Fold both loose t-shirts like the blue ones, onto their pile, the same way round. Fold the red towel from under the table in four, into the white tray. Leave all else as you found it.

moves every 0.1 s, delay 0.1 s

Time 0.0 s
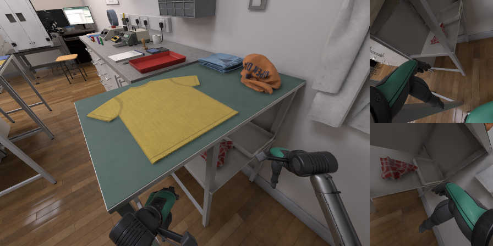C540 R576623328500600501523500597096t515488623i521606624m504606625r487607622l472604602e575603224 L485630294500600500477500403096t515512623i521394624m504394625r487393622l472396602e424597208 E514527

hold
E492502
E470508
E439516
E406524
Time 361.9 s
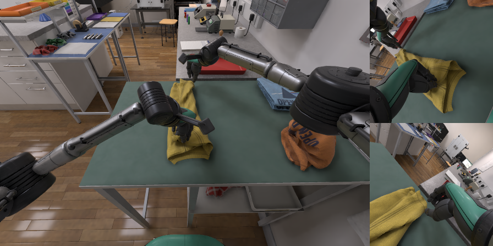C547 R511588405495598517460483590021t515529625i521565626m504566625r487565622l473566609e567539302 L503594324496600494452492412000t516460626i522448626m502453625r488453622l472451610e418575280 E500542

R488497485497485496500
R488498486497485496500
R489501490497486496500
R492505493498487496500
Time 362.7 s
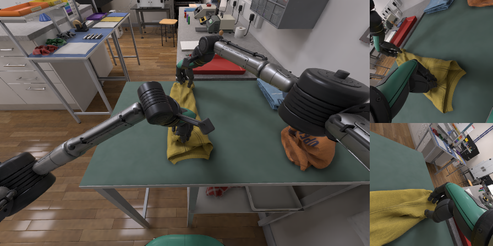C547 R503590395503599511425495566025t515527625i521567626m504568625r487568622l473570609e562541302 L503594324496600494452492412000t516460626i522448626m502453625r488453622l472451610e418575280 E500542

R496507497
R499509499
R500510499
R500510499
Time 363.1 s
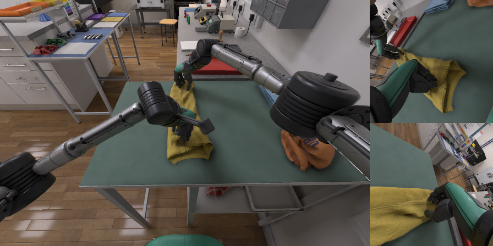C547 R502594394505599510420498560025t515527625i521567626m504568625r487568622l473570609e559542302 L503594324496600494452492412000t516460626i522448626m502453625r488453622l472451610e418575280 E500542

R500509499
R499508499
hold
hold
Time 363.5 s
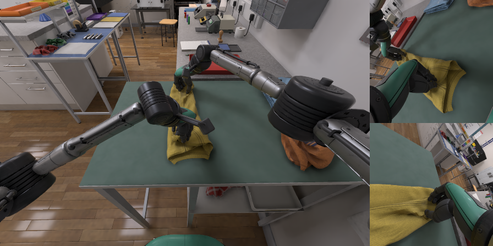C547 R502597394505599510420498560025t515527625i521567626m504567625r487568622l473570609e558544302 L503594324496600494452492412000t516460626i522448626m502453625r488453622l472451610e418575280 E500542

Rt500499499
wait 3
Ri499501499
hold
hold
Rt500502500i500499500m500499500r500495500l500496500
R500501500t500506499i500496500m500498499r500494500l500495500
R500504500t501509498i500495499m500497499
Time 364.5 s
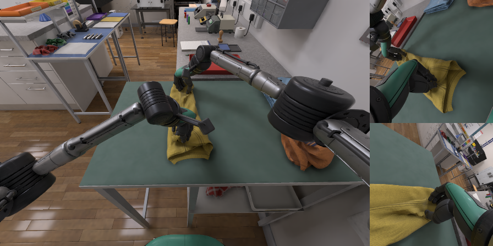C547 R502598394505599510420498560026t515526624i520567625m504567625r487567622l473569610e558544302 L503594324496600494452492412000t516460626i522448626m502453625r488453622l472451610e418575280 E500542

R500505500l500497500
Rt500502500i501498500r500499500
Rt500498501i501500501r500499500
Rt499497501m500500501l500499500
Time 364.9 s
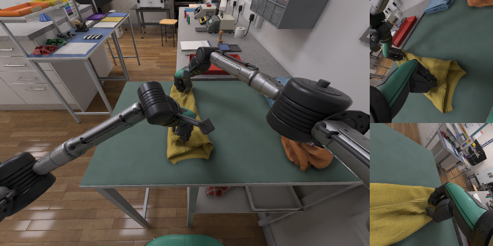C547 R502599394505599510420498560016t516533623i521563624m504564624r487562622l473564610e558545302 L503594324496600494452492412000t516460626i522448626m502453625r488453622l472451610e418575280 E500542

Rr500498500l500498500
Rt500498501
Rt500498501r500498500l500498500
Rt500502500i500498500m500499500
Rt500504499m500498499r500499500
Rt501508498i500495499m500497499r500499500l500499500
Rt501513496i500492498m500495499r500499500
Rt502518494i499489497m500494499
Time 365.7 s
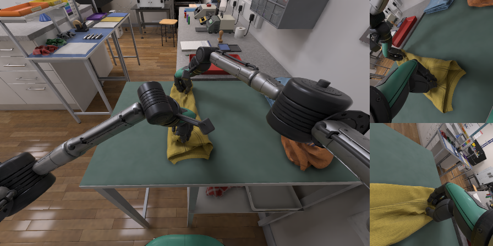C547 R502599394505599510420498560013t515534623i521562625m504562624r487559622l473561609e558545302 L503594324496600494452492412000t516460626i522448626m502453625r488453622l472451610e418575280 E500542

Rt502519492i499488496m500494498r500498500l500499500
Rt502518492i499489496m501494498r500497500l500498500
Ri500488495m501494498l500497500
Rt502518491i500487495r500498500
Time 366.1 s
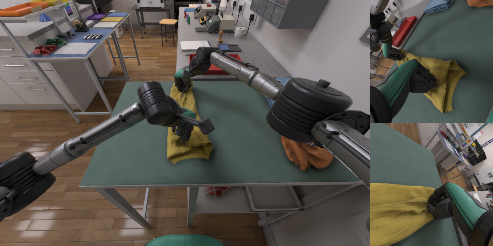C547 R502599394505599510420498560000t516543621i520557624m504557623r487557622l472559609e558545302 L503594324496600494452492412000t516460626i522448626m502453625r488453622l472451610e418575280 E500542

Rt502519491i499486495m500494498r500498500l500498500
R500501500t502519491l500498500
Ri499485495r500498500
Rt503520490i500485494m500494498l500498500
Rt503521490r500498500
Ri499485494m500494498
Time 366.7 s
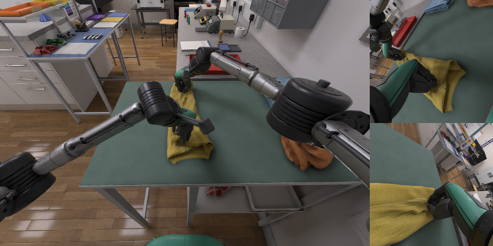C547 R502599394505599510420498560000t516543621i521557625m504555624r487553622l472555610e558545302 L503594324496600494452493412000t516460626i522448626m502453625r488453622l472451610e418575280 E500542

Ri499484494l500499500
Rm501493497r500499500
Rt503522489l500499500
Ri498484493r500499500
Rm500493497
Rl500499500
hold
Ri500483493
R501499501 L501498501
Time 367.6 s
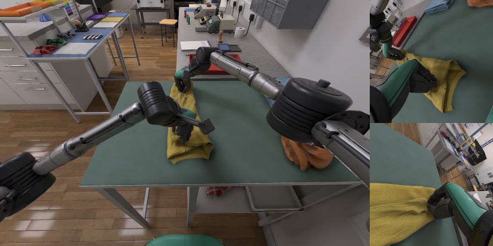C547 R502599394505599510420498560000t515543621i520556625m504555624r487551622l472553610e558545302 L503594324496600494452493412000t516460626i522448626m502453625r488453622l472451610e418575281 E500542

R502493500e504493502 L503494502
R503488500t503523489r500499500 L505491502
R504485500 L506489502
R505485500500500501500m501493497 L506489502500502499500
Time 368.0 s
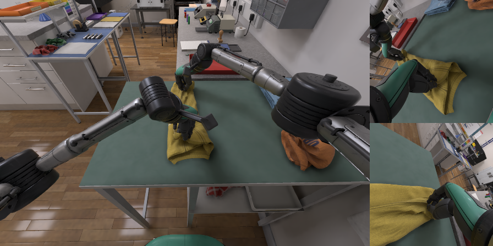C547 R503595394505599510420498560000t516543622i521556625m504555624r487551622l472552610e559542302 L505591325496600494452493412000t516460626i522448626m502453625r488453622l472451610e420574282 E500542

R508486500500502502500 L507490502501506499500
R511487500501505503500 L508490502501510499500
R513487501502506504500m500492497 L509489503501512499500
R513487501501505504500 L510489503501512499500
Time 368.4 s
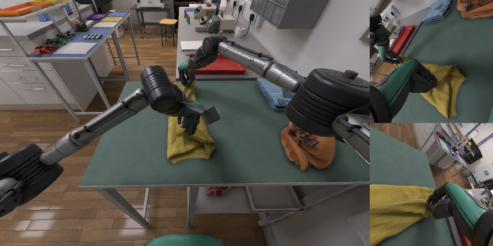C547 R507590394502599511423495564000t516543622i521557625m505555625r487550622l472552610e566540302 L508587326497600495443494418000t516460626i522448626m502453625r488453622l472451610e422573284 E500542

R512487501501505504500 L509490503501511499500
R510489501501504504500t503523489i498482493r500499500l500499500 L508491502501509499500
R506494500 L504495501501505499500
hold
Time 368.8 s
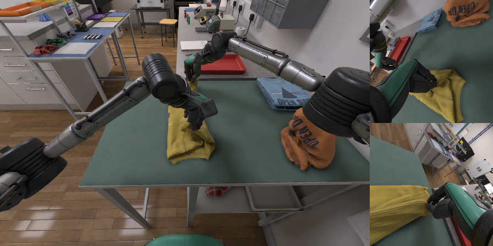C547 R511584395497599513428489569000t515543622i520557626m504554625r487550622l472552610e573540301 L512583327497600497431496427000t516460626i522448626m502453625r488453622l472451610e424571287 E500542

Rt504524488i501481492m500492496
Rr500499500l500499500
Rm501492496
hold
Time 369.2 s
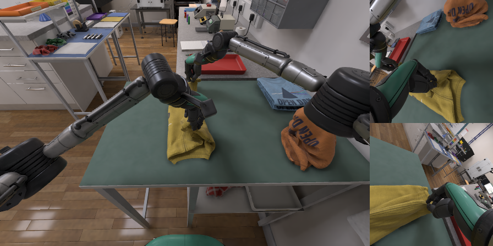C547 R512585395497599513428489569000t516545622i524554625m503554625r487549622l472551610e574540301 L512583327498600497431496428000t516460626i522448626m502453625r488453622l472451610e424571286 E500542

Rt503523488i495484493m501492496
hold
hold
hold
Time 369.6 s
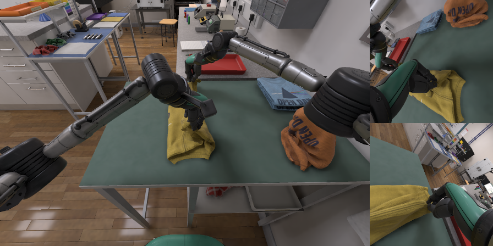C547 R512585395497599513428489569000t514545622i521555626m503554625r487549622l472551610e574540301 L512583327498600497431496428000t516460626i522448626m502453625r488453622l472451610e424571286 E500542

Rt505523489i499482492m502491496
hold
Rr500499500
Rm501488494l501499500
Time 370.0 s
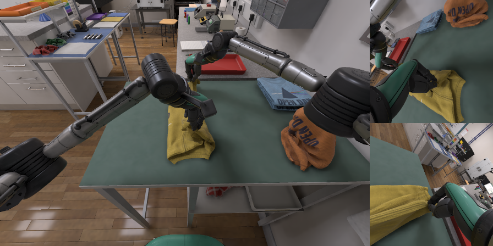C547 R512585395497599513428489569000t511546622i517556626m504556627r487549622l472551610e574540301 L511583327498600497431496428000t516460626i522448626m502453625r488453622l472451610e424571286 E500542

Rt507523488
hold
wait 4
R507499500500502500500 L509493501501505500500
R515498500501503500500 L518487501501510500500
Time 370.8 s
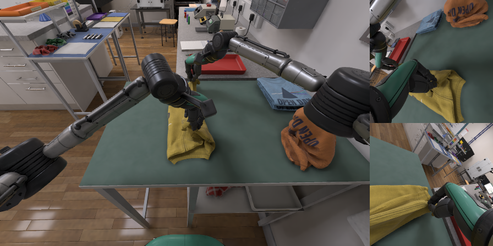C547 R513585395497599513429489570000t511546622i517556626m504556627r487548622l473550610e575540301 L513582328498600498429497430000t516460626i522448626m502453625r488453622l472451610e425570287 E500542

R518498500501502501500 L522484501501512499500
R518499500500502501500 L521484502501512499500
R517498500500502500500 L520484502501511498500
R516498501501502500500e512497496 L520486502501511498500
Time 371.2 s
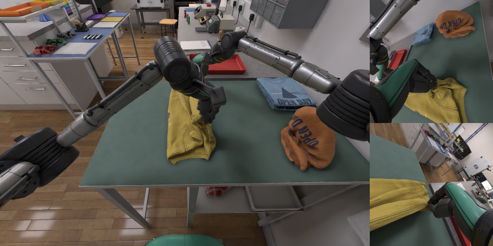C547 R520584395497599514431488572000t511546622i517556626m504556627r487548622l473550610e581540299 L522575328499600499418499443000t516460626i522448626m502453625r488453622l472451610e432567292 E500542

R517502501501502501500e512499496 L521491502501510498500
R517505500500502501500 L522497502501509497500
R517508500 L522500502502509497500
R517507501501501500500 L522500502502509497500
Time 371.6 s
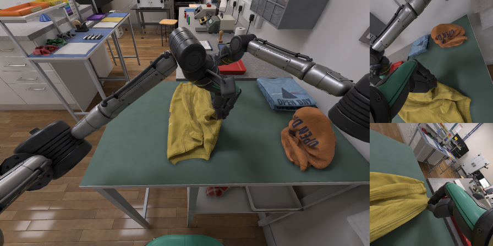C547 R527586395496599514433487573000t511546622i517556626m504556627r487548622l473550610e585540298 L531573330502600501411502454000t516460626i522448626m502453625r488453622l472451610e437565294 E500542

R517507501501502500500 L522499501501509497500
R517508501 L522500501501509497500
R516511501500501501500 L520506502501507497500
R515515501 L517511502501504497500
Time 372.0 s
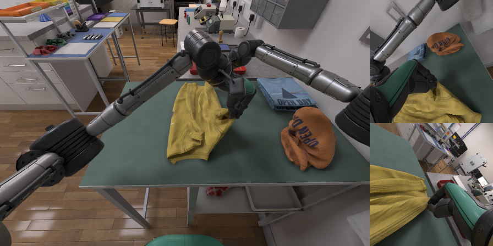C547 R534589396497599515435486574000t511546622i517556626m504556627r487548622l473550610e588542296 L540574330506600502406506467000t516460625i522448626m502453625r488453622l472451610e444564295 E500542

R514517500 L516514501501503497500
R513515500 L515513500501503498500
R508509500 L510508500501502499500
R503503500
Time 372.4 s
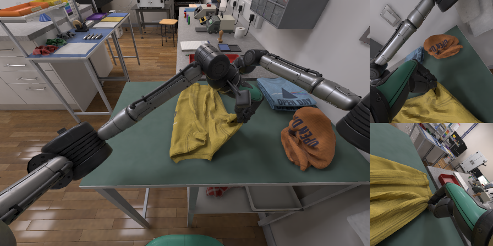C547 R540596396496599515435486575000t511546622i517556626m504556627r487548622l473550610e590546295 L547579331509600503405509472000t516459625i522448626m502453625r488453622l472451610e449566294 E500542

hold
hold
hold
hold
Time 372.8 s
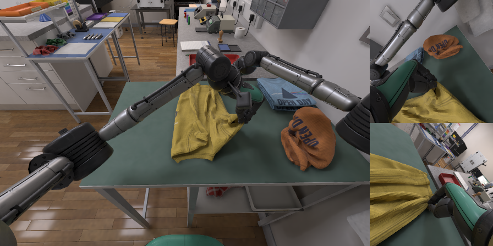C547 R540596396496599515435486575000t511546622i517556626m504556627r487548622l473550610e590546294 L548580331509600503405510472000t516459625i522448626m502453625r488453622l472451610e449567294 E500542

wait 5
L506508500
L512516501499500501500
L515519500499500502500
L515519500500500502500
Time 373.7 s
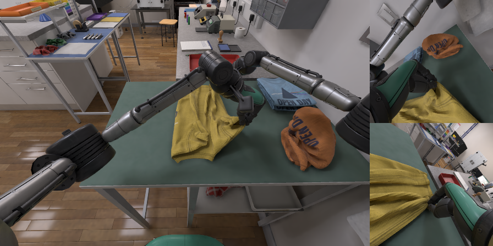C547 R540596396496599515435486575000t511546622i517556626m504556627r487548622l473550610e590546295 L550583331509600503404509472000t516459625i522448626m502453625r488453622l472451610e451567294 E500542

L513520501500500502500
L510521501
L509521501
L508520501
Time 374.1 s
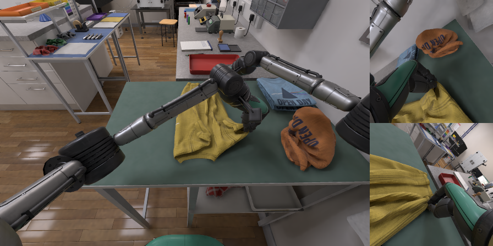C547 R540596396496599515435486575000t511546622i517556626m504556627r487548622l473550610e590546295 L556592332506600502404506472000t516459625i522448626m502453625r488453622l472451610e456569293 E500542

L505512500500500499500
hold
hold
hold
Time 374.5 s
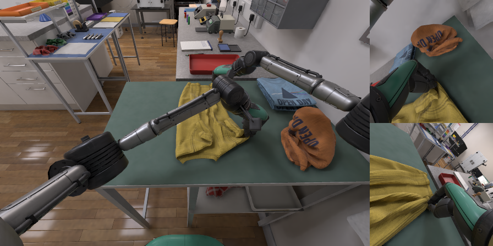C547 R540596396496599515435486575000t511546622i517556626m504556627r487548622l473550610e590546295 L558598332506600502404506472000t516459625i522448626m502453625r488453622l472451610e458571291 E500542

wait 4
Lt502473488i497515494m502504497r499496500l499497500
Lt500492495i498499499m501492499r499492501l498487501
Lt499510499i499489499m501484501r499484500l500483500
Lt499515500i500487499m500481502r500488500l500486500
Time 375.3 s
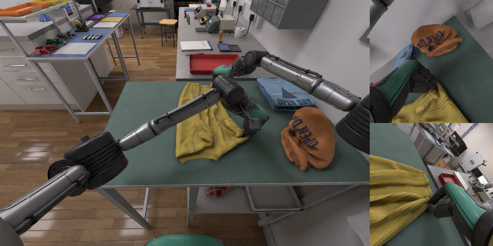C547 R540596396496599515435486575000t511546622i517556626m504556627r487548622l473550610e590546295 L558598332506600502404507472000t515459624i521444626m503446625r487445622l471440610e458571291 E500542

Lt500517500i500487498m501486500r501493499l501494499
Lt500508500i500494500m501494499r501494500l501496499
Lt500502500i500499500m501499499
Lt500499500m500501500r500496500
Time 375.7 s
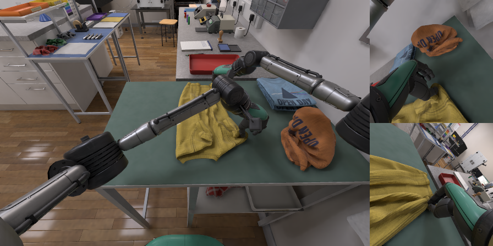C547 R540596396496599515435486575000t511546622i517556626m504556627r487548622l473550610e590546295 L558598332506600502404507472026t515474624i521433625m504433625r488436622l472433609e458571291 E500542

hold
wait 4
L500499500
L500487500e498491506
L498472500t500499500i500501500m500501500r500501500l500501500e494479513
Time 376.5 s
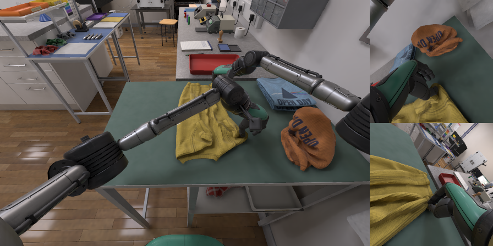C547 R540596396496599515435486575000t511546622i517556626m504556627r487548622l473550610e590546294 L558595332506600502404507472025t515473624i521434625m504434625r488433621l473431609e457569292 E500542

L489470500500498501500i500499500m500500501r500505500l500505500e487481512
L478477501500494501500t501490498i500504499m500502499e481490507
L472482501499492501500t500497500i500503500m500504500r500502500l500502500
L471483501499492502500t500495499i500502500m500502499r500502500l500502500
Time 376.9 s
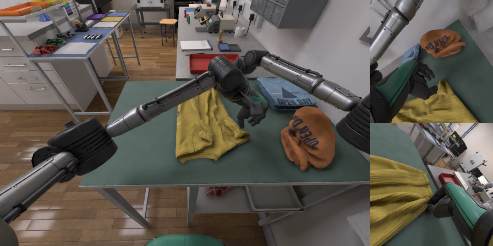C547 R540596396496599515435486575000t511546622i517556626m504556627r487548622l473550610e590546294 L551585332505600503406506466018t516468623i521435625m504435625r488437622l472436609e452564296 E500542

L472483501499493502500t499503501i500498501m500500501r500499500l500499500
L472484501499493502500t499500500i500500501m500501500r500502500l500502500
L470490500499493502500t501492498i500505499m500503499r500503500l500503500
L467500499499492502500t500498501i500504500m500504500
